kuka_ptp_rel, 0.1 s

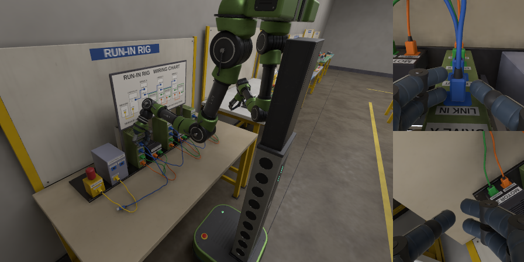R joints 42 -16 125 -20 -86 -100, 345 -447 243, 41 8 -91, 41 88 26, 6, tips 0 -12 146, 12 11 146, -12 11 147. L joints 2 9 92 -39 -91 -98, 543 304 198, 8 -1 -100, 7 100 0, 23, tips 0 21 145, 12 -19 146, -12 -19 146. Torso joints 817. Base. Camera -255 886 843, 50 -71 -50, -80 -60 5

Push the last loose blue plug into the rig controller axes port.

R: GRIP(5.8)
L: PTP_REL {A1 0.02, A2 -0.83, A3 2.10, A4 -0.03, A5 -0.97, A6 -0.82}
L: GRIP(23.7)
